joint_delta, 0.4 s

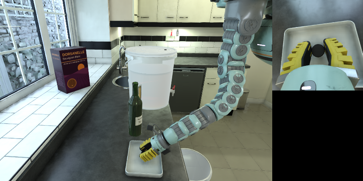R joints -5 0 -17 15 103 8 50, 614 170 38, 77 3 -64, 4 -100 0, 27. Torso joints 853. Camera 612 710 565, 6 -92 -39, -100 -7 0

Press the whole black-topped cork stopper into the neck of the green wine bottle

R513490475517541505393490
